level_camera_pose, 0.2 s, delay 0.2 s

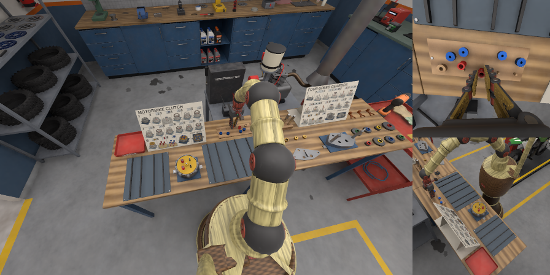R 206 896 714, 0 100 0, -95 0 -32, 16. Base. Camera 926, 0 83 56, 100 0 0
R551724428500600500405500468016 B500500500

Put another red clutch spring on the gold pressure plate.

R548709424499600500406500467008
